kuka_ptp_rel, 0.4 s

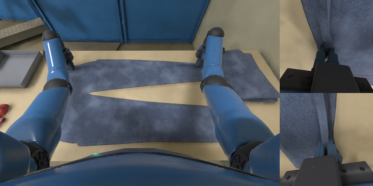R joints 16 52 47 0 -99 -106, 683 -387 815, 0 0 -100, 100 0 0, 11. L joints 22 51 49 0 -100 -112, 660 446 815, 0 0 -100, -100 1 0, 12. Torso joints 553. Base. Head 0 60. Camera 95 0 1462, 50 0 -87, 0 -100 0

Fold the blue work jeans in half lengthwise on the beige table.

R: PTP_REL {A1 0.00, A2 -1.12, A3 2.18, A4 -0.39, A5 -1.06, A6 -0.08}
R: GRIP(7.1)
L: PTP_REL {A1 0.18, A2 -1.14, A3 2.28, A4 0.11, A5 -1.09, A6 -0.29}
L: GRIP(4.4)
